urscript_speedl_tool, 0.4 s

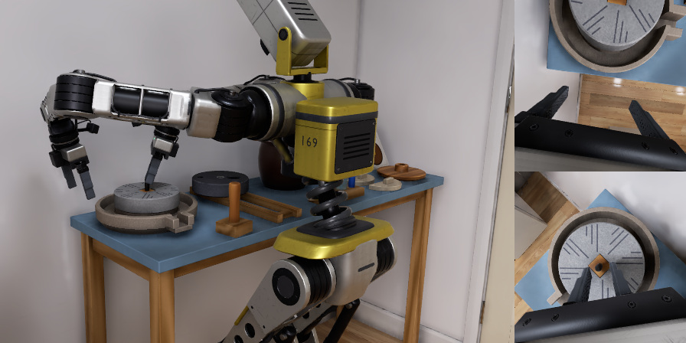R -287 405 1576, -34 94 -6, -18 -1 98, 34. L -440 405 1447, 19 97 16, 62 1 -79, 110. Base. Camera 527, 1 23 97, 100 -2 0

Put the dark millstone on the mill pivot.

speedl(in_tool([-0.103, 0.134, -0.148, 0.12, -0.05, -0.35]), a=5) # right
rq_move(104) # right
speedl(in_tool([0.231, -0.038, 0.058, 0.04, 0.04, -0.14]), a=5) # left
rq_move(0) # left
set_base([0.000, 0.000, 0.000])
